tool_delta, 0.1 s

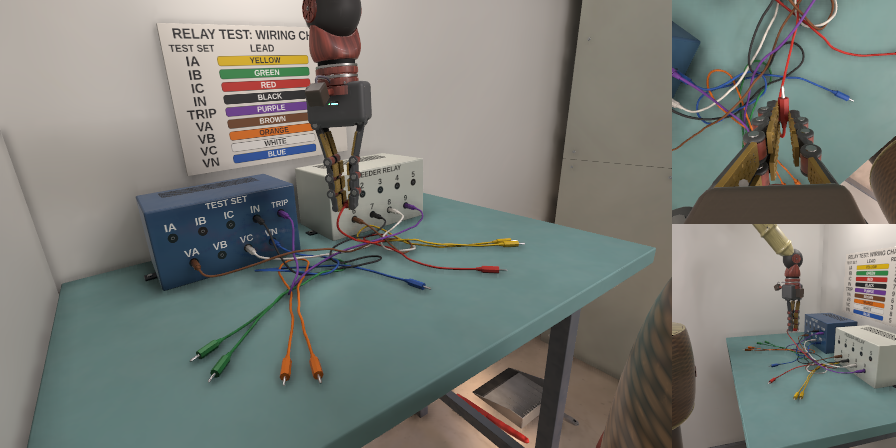R 5 159 600, 1 100 0, 95 -1 -33, 11. Base. Camera 309, -2 32 95, 100 7 0

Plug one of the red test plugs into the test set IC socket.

R479440497500499458495 B500500500
